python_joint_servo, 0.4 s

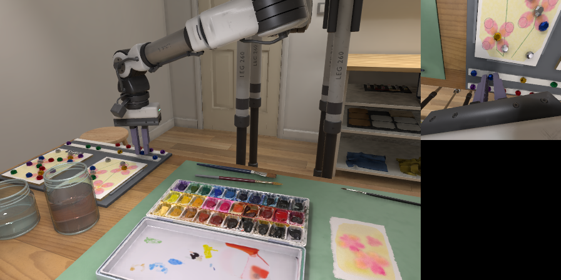R joints -4 93 107 111 93 73 57, 533 -345 33, -1 0 -100, 27 -96 0, 12. Torso joints 627. Base. Camera 1180 48 350, -88 -28 -37, -29 96 -3
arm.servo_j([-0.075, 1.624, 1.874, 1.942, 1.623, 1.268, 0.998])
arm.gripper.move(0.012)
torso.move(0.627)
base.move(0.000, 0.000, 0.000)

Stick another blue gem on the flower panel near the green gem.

arm.servo_j([-0.069, 1.630, 1.844, 1.778, 1.558, 1.292, 1.166])
arm.gripper.move(0.000)
